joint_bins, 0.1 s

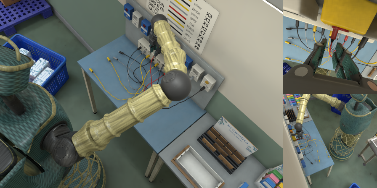R joints 129 31 47 92 -58 -70 58, 816 -175 1140, 5 -1 -100, -25 -97 0, 27. Torso joints 689. Base. Camera -39 -597 2272, 43 24 -87, 58 -81 6

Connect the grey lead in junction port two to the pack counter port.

128 125 132 131 128 128 124 81 128 128 128 128
